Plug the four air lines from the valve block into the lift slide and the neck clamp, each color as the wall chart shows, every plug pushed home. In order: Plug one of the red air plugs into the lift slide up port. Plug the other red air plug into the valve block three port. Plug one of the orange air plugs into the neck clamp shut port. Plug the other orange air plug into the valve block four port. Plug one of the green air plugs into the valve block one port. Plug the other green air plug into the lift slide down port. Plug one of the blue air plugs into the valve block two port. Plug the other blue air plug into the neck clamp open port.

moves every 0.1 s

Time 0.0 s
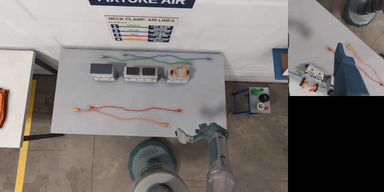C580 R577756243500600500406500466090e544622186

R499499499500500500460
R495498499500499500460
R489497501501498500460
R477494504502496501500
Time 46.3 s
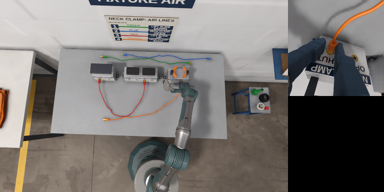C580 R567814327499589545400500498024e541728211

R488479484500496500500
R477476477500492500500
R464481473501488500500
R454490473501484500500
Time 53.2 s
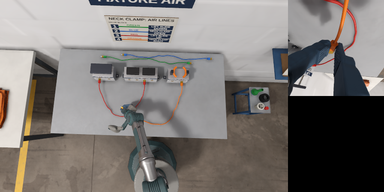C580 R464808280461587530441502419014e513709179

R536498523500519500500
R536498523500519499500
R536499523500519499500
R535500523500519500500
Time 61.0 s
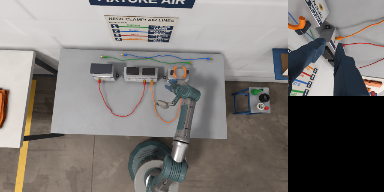C580 R538779315463586535443509418024e535719200

R518481493501483499500
R517481493501483499500
R517481492501483499500
R518480492502483500500
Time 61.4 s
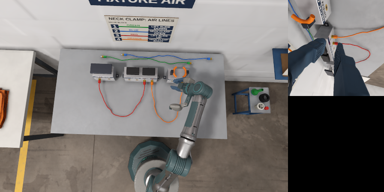C580 R546771313456586526466511407024e541724205

R518481492502483500500
R516482493501484500500
R513485494501487500500
R511488495501489500500
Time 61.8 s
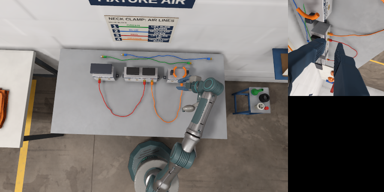C580 R553764310452586518488514402024e548731213

R507491495500493500500
R504495497500496500500
R500497497
hold
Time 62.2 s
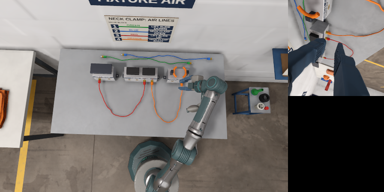C580 R555763309451586515493514401024e551735216

hold
hold
B500499500
B503492500
B507481500
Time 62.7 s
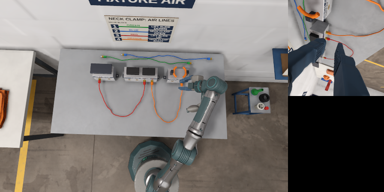C580 R555762310451586515493514401024e552735217

B511468500
B514457500
B517449500
B520443500
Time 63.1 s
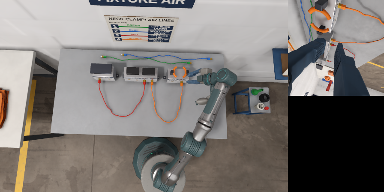C580 R570763321451586515493514401024e566735228

B521441500
B520442499
B518446499
B516452500
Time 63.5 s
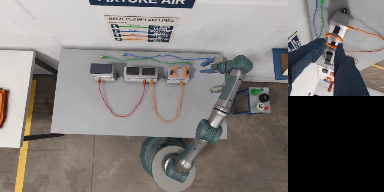C580 R591763338451586515493513401024e587735244

B513462500
B509474500
B504487500
hold
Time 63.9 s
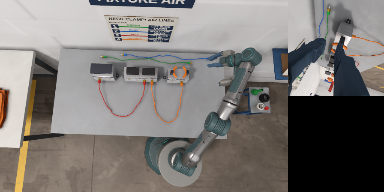C580 R601763346450586515493513401024e596734252

hold
hold
hold
hold
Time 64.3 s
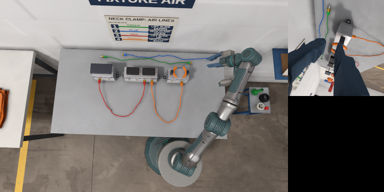C580 R601763346451586515493514401024e597735252

hold
R499505501500500500504
R500513506
R500525513
